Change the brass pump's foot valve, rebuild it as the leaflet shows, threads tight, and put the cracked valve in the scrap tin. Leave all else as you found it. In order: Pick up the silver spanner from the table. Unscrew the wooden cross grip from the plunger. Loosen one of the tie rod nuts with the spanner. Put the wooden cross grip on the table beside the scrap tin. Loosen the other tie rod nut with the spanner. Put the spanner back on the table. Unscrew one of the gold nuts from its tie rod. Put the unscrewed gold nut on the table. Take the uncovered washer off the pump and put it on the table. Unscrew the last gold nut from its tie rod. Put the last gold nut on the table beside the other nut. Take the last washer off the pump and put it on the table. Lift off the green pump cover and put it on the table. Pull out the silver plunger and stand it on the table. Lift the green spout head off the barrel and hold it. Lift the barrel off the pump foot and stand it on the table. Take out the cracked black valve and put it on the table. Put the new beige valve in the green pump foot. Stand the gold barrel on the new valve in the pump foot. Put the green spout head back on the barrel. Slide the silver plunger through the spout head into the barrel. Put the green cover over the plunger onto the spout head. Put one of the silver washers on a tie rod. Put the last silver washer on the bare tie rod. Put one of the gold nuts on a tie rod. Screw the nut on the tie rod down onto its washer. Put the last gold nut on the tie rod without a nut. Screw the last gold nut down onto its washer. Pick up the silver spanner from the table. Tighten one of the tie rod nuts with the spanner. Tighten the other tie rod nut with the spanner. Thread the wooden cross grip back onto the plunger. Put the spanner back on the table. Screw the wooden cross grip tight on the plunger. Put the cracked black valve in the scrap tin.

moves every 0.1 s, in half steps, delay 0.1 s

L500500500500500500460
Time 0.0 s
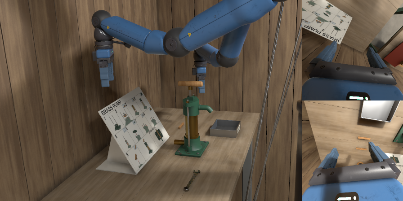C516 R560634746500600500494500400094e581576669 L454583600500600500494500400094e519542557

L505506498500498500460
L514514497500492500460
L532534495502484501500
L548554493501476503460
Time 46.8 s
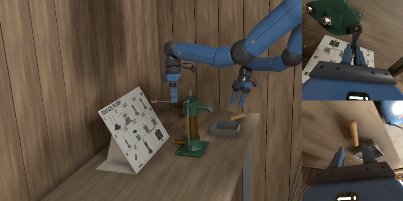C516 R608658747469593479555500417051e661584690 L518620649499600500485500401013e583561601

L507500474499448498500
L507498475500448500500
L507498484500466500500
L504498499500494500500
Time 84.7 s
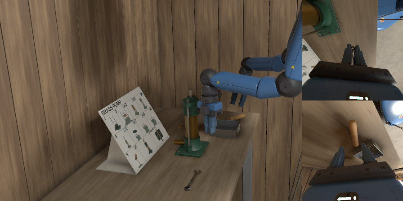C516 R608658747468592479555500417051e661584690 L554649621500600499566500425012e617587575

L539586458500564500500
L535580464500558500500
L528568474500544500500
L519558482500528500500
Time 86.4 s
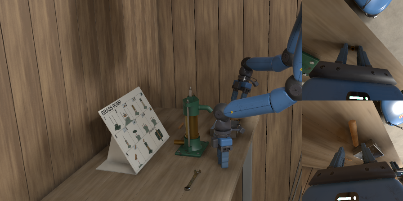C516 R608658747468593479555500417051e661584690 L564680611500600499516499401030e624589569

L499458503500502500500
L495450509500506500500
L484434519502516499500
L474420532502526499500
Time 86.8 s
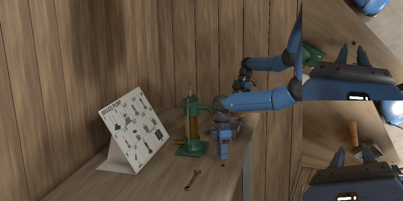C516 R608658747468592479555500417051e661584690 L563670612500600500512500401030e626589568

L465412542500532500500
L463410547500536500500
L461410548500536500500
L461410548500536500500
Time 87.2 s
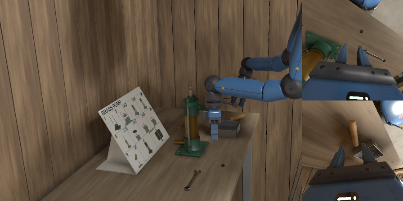C516 R608658747468593479555500417051e661584690 L556651621500600501487501401030e621588572

L463410547500536500500
L463412547500538500500
L461412548500538500500
L459412549500536500500
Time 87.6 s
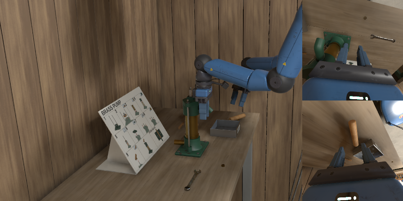C516 R608658747468593479555500417051e661584690 L547631632499600501460500408030e611584581

L457416548500534500500
L455424548500532500500
L458440545500528500500
L463458536498522501500
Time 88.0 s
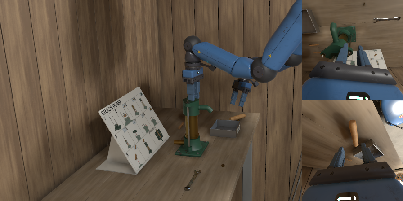C516 R608658747468593479555500417051e661584690 L537614643499600501438500422030e599576591

L475482523498514501500
L486504514500508500500
L495518504
L500520500500500500500
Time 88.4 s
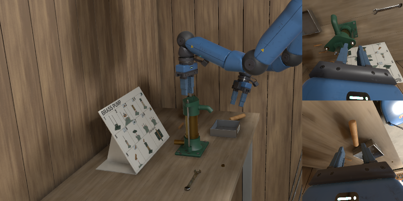C516 R608658747469593479555500417051e661584690 L533611647500600500431500428030e593570597

L501514497
hold
hold
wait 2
L501508502
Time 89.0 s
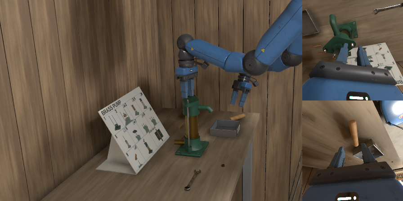C516 R608658747468593479555500417051e661584690 L533614647500600500431500428030e593571597

L501518502
L500526500
L500532500
L500526500
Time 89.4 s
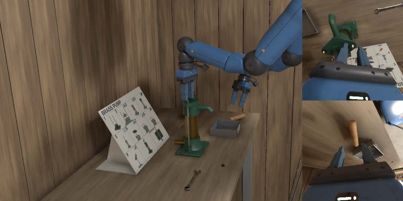C516 R608658747468593479555500417051e661584690 L533617647500600500431500428030e593571597

L500516500
L500506500
hold
hold
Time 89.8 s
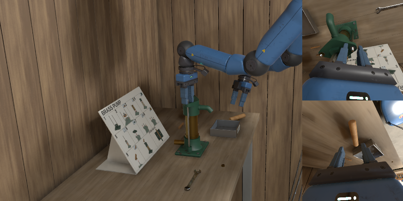C516 R608658747468592479555500417051e661584690 L533621648500600500431500428030e593571596

L500504500500502500480
hold
L500504500500500500500
hold
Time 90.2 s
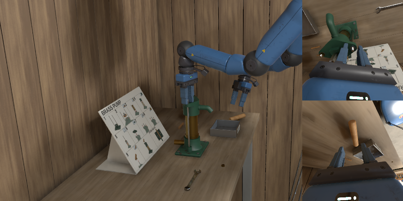C516 R608658747468592479555500417051e661584690 L533621648500600500430500429026e593571596

hold
hold
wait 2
L502492499
L502476499
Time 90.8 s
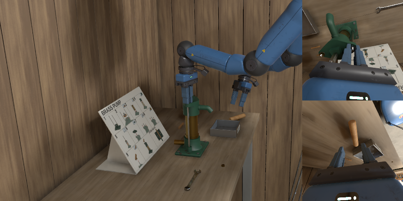C516 R608658747468592479555500417051e661584690 L533621648500600500430500428014e593571596

L500464500
L503460497500502500500
L513472484499510498500
L523492471499518498500
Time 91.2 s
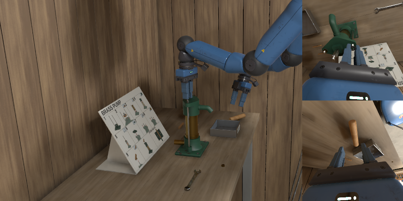C516 R608658747469593479555500417051e661584690 L533614647500600500430500429014e593571597

L527520461499526498500
L530546456499534498500
L528566456500536500500
L524576458500536500500
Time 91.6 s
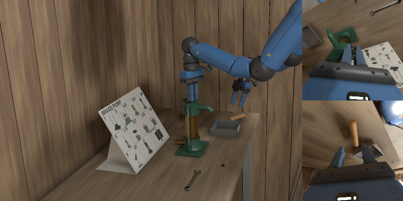C516 R608658747468592479555500417051e661584690 L538618640501600500417501444014e599576591

L519582462500536500500
L518584465500536500500
L518586465501536502500
L517586463501536502500
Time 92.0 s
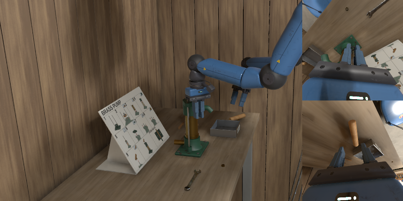C516 R608658747468592479555500417051e661584690 L542633632501600500406501465014e606582583

L517586463501536502500
L518588465501536502500
L518590465501536502500
L516588465501534502500
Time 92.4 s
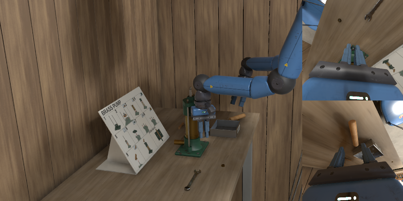C516 R608658747468593479555500417051e661584690 L547655623500600500400500496014e611585578

L513578473500528500500
L510568481500520500500
L504556490501510502500
L502546495501504502500
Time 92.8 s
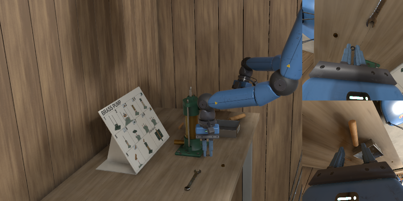C516 R608658747468593479555500417051e661584690 L550673617500600500402500517014e612585576

L500532500
L500520500500500500516
L500510500
hold
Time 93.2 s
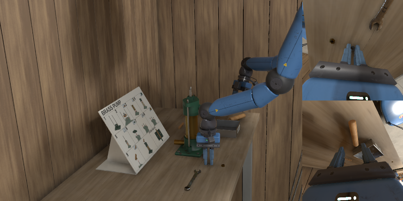C516 R608658747468593479555500417051e661584690 L550681617500600500402500519014e609584578

hold
hold
hold
hold
hold
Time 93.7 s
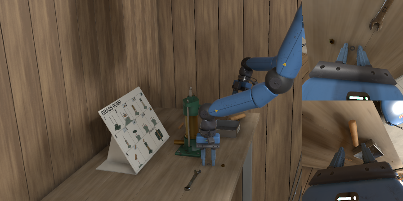C516 R608658747468593479555500417051e661584690 L550681617500600500402500519030e609584578

L502488499
L502472499
L499458503500504500500
L501450508500510500500
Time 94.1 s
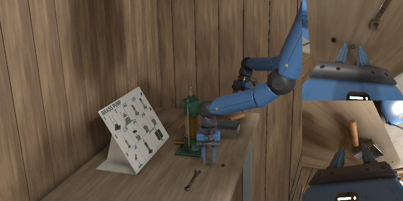C516 R608658747468593479555500417051e661584690 L550677617500600500402500519030e611585577

L501434519502526499500
L501418530502542499500
L500406539500554500500
L503402544500562500500
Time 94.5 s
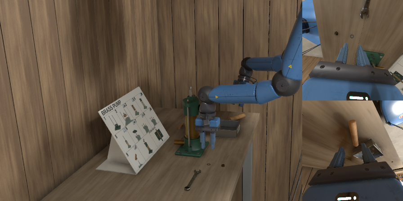C516 R608658747468593479555500417051e661584690 L550661622500600501409499542030e614586576

L503398546500566500500
L503398546500566500500
L502400549500566500500
L501402551500566500500
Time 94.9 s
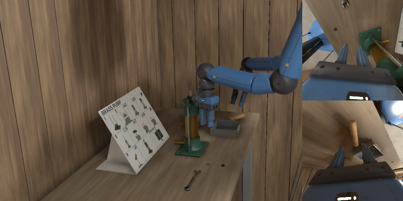C516 R608658747468592479555500417051e661584690 L551639631500600501440499580030e613585579

L502406558502568499500
L503414568502568499500
L502430579500566500500
L497442590500566500500
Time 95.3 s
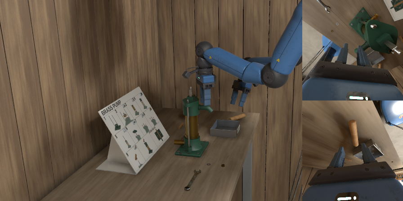C516 R608658747468593479555500417051e661584690 L551620645500600502487498599030e608581588

L489452595500564500500
L482458594500562500500
L470470575500554500500
L461484554498546501500
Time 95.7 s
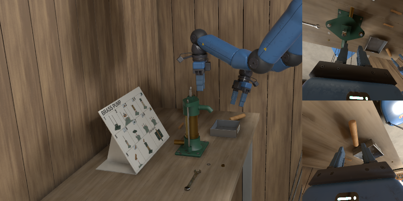C516 R608658747469593479555500417051e661584690 L548610665501600501534499594030e599571603

L466502529499532503500
L477514512501518502500
L487522501
L496522500
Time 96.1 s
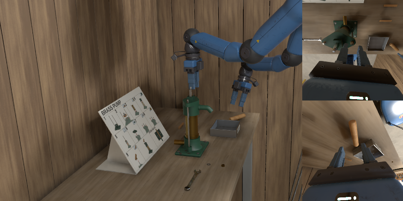C516 R608658747469593479555500417051e661584690 L542611671501600499553500585030e593562611

L501514497
hold
L500500500
hold
hold
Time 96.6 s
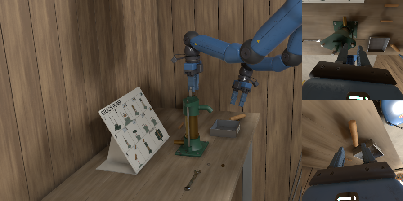C516 R608658747468592479555500417051e661584690 L542614671500600500553500585030e593562610

hold
hold
L502512499
L501524497
L501528497
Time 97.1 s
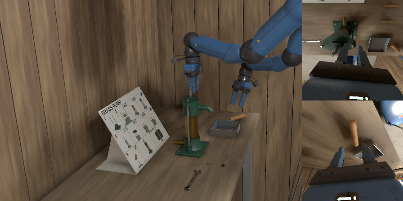C516 R608658747468593479555500417051e661584690 L542616671500600500553500585030e593562610

L500524500501500502500
L500514500
hold
hold
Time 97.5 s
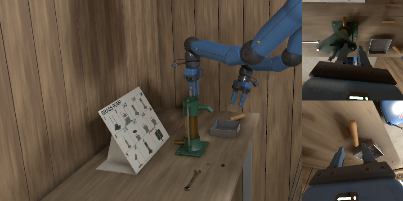C516 R608658747468593479555500417051e661584690 L542620671500600500553500585030e594563610

L502498499500500500477
hold
L500500500
hold
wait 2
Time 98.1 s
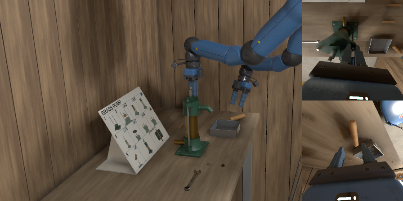C516 R608658747468593479555500417051e661584690 L542620671500600500553500585013e594563610

hold
L500498500500500500495
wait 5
L500496500
hold
hold
L500496500500452500500
L500496500500402500500
L499496498500384500500
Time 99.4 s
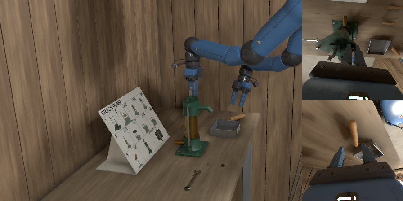C516 R608658747469593479555500417051e661584690 L542620671500600500540500592012e594563610

L499496498500384500500
L499496498500384500500
L499496498500382500500
L499496498498382501500
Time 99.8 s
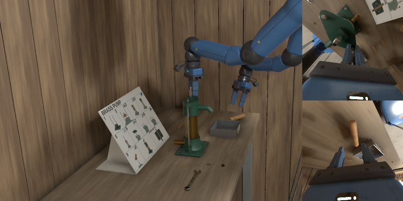C516 R608658747468592479555500417051e661584690 L542620671500600500455500589012e594563610

L499496498498384501500
L499496498500384500500
L501496497500384500500
L501496497500382500500
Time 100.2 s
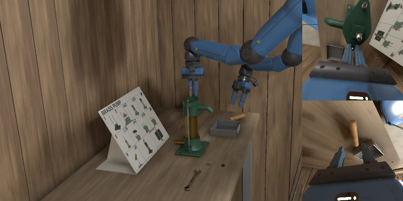C516 R608658747468592479555500417051e661584690 L542620671500600500402500522012e594563610

L501496497500382500500
L501496497500384500500
L501496497500384500500
L501496497499384498500
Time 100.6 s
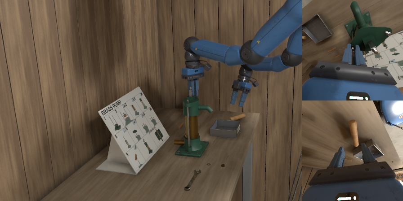C516 R608658747469593479555500417051e661584690 L542620671500600500422500438012e594563610

L501496497499382498500
L501496497500382500500
L502496499500384500500
L502496499500384500500
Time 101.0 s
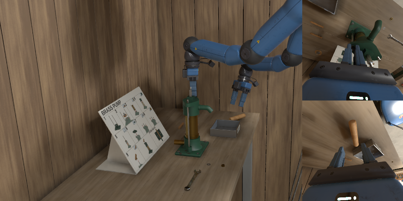C516 R608658747469593479555500417051e661584690 L542620671500600500499500400012e594563610

L502496499500384500500
L502496499500384500500
L502496499500382500500
L502496499500382500500
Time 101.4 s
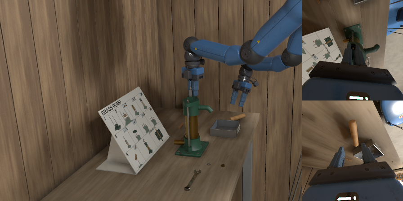C516 R608658747469593479555500417051e661584690 L542620671500600500576500435012e594563610

L502496499500384500500
L500496500500384500500
L500496500500392500510
L500496500501432502500
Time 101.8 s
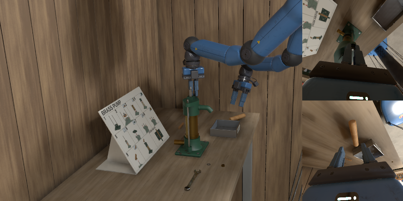C516 R608658747469593479555500417051e661584690 L542619671500600500598499518012e594563610

hold
L502498499498496501500
L502500499497508499500
L500500500500548500500
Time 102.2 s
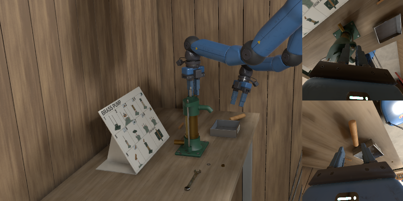C516 R608658747468593479555500417051e661584690 L542619671499600500588500547022e594563610

L500500500500592500500
L502500499500612500500
L500500500500614500500
L499500498500616500500
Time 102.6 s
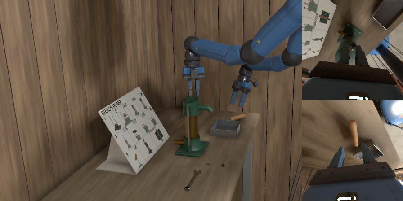C516 R608658747468593479555500417051e661584690 L542619671500600500600500491022e594563610

L499498498500616500500
L502500499500616500500
L502500499500614500500
L500500500500614500500
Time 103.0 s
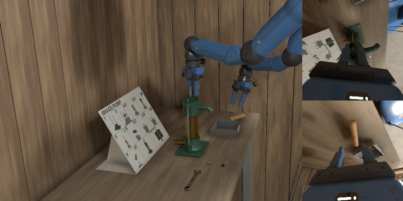C516 R608658747468593479555500417051e661584690 L542619671500600500557500418022e594563610

L500498500500614500500
L500498500500616500500
L500500500500616500500
L500500500498616501500
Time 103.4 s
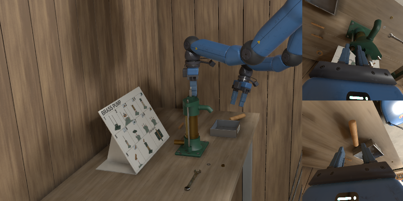C516 R608658747468593479555500417051e661584690 L542619671500600501474501403022e594563610

L502500499498614501500
L502500499500614500500
L499498498500616500500
L499498498500616500500
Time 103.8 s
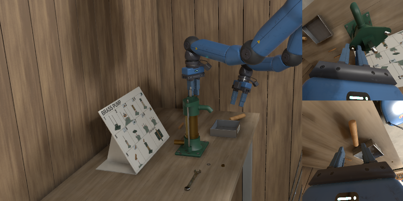C516 R608658747468593479555500417051e661584690 L542619671500600500409500458022e594563610

L500500500500614500500
L500500500500614500500
L500498500500616500500
L500498500500616500500
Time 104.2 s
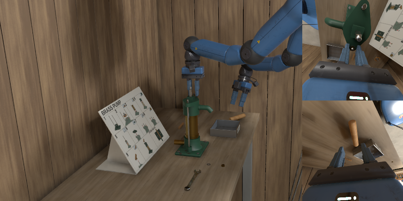C516 R608658747468593479555500417051e661584690 L542619671500600500409500542022e594563610

L500500500500614500500
L502500499500614500500
L502500499500606500488
L500500500501566502500
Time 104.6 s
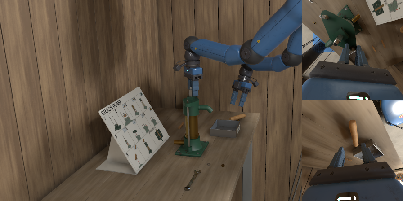C516 R608658747468593479555500417051e661584690 L542619671500600500474500597022e594563610

L500500500501524502500
L502498499500504500500
hold
hold
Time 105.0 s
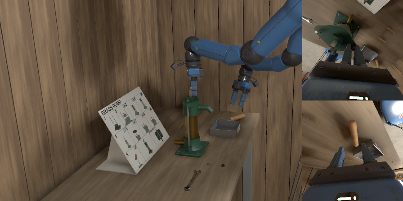C516 R608658747468593479555500417051e661584690 L542619671500600500504500600013e594563610

L499498498500492500500
L499498498500452500497
L499498498500408500500
L500498500500388500500
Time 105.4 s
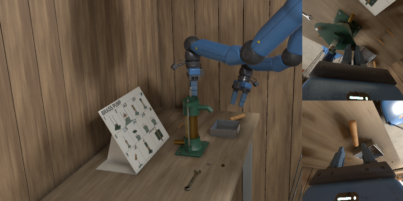C516 R608658747468592479555500417051e661584690 L542619671500600500489500599012e594563610

L499498498500384500500
L499498498500386500500
L501498497500386500500
L501498497500384500500
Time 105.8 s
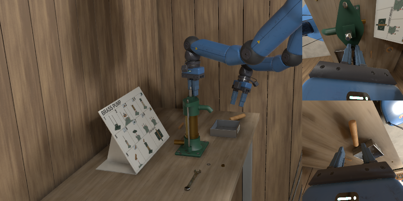C516 R608658747468592479555500417051e661584690 L542619671500600500418500557012e594563610

L501498497500384500500
L501498497500384500500
L501498497499384498500
L501498497499386498500
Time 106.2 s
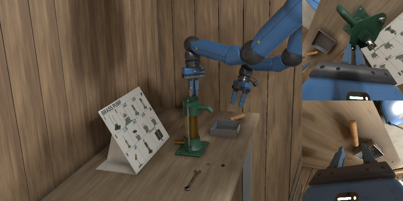C516 R608658747469592479555500417051e661584690 L542619671500600500404500473012e594563610

L501498497500386500500
L502498499500386500500
L502498499500384500500
L502498499500384500500
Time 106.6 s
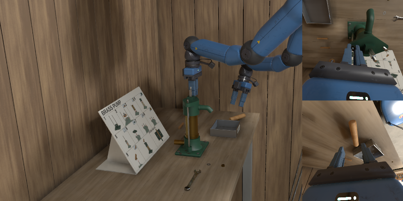C516 R608658747469592479555500417051e661584690 L542619671500600500459500409012e594563610

L501498497500386500500
L501498497500386500500
L502498499500384500500
L502498499500384500500
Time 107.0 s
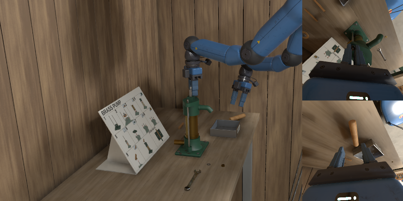C516 R608658747469593479555500417051e661584690 L542619671500600500543500410012e594563610

L502498499500386500500
L502498499500386500500
L502498499500384500500
L500498500500384500500
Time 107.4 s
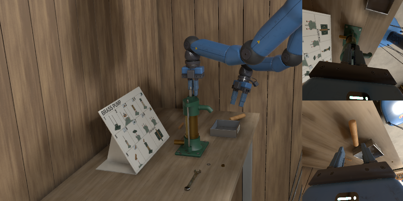C516 R608658747469593479555500417051e661584690 L542619671500600500597500475012e594563610

L500498500500392500509
L500498500500434500500
L500498500500478500500
hold
